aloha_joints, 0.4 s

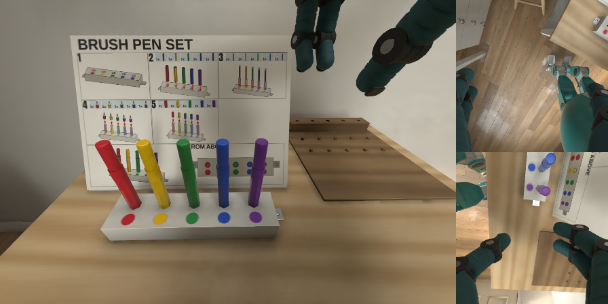R joints 88 74 -60 139 104 -91 99, 292 -184 256, 4 0 -100, 97 -23 4, 50, tips 0 -34 146, 12 33 147, -12 33 147. L joints 6 129 22 108 -47 94 -60, 313 358 418, 0 -1 -100, 1 -100 1, 126, tips 0 75 145, 12 -74 147, -12 -74 147. Torso joints 485. Base. Head -24 37. Camera 188 -35 277, 73 -33 -60, -41 -91 0
[0.110, 2.251, 0.390, 1.877, -0.814, 1.640, -1.051, 1.00, 0.000, 0.075, 0.145, 0.012, -0.074, 0.147, -0.012, -0.074, 0.147, 1.537, 1.289, -1.039, 2.429, 1.810, -1.595, 1.735, 0.40, 0.000, -0.034, 0.146, 0.012, 0.033, 0.147, -0.012, 0.033, 0.147, 0.485, 0.000, 0.000, 0.000, -0.420, 0.640]

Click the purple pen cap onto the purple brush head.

[0.107, 2.253, 0.390, 1.875, -0.814, 1.639, -1.053, 1.00, 0.000, 0.075, 0.145, 0.012, -0.074, 0.147, -0.012, -0.074, 0.147, 1.477, 1.580, -0.941, 2.474, 1.959, -1.587, 1.502, 0.40, 0.000, -0.034, 0.146, 0.012, 0.033, 0.146, -0.012, 0.034, 0.147, 0.485, 0.000, 0.000, 0.000, -0.419, 0.639]
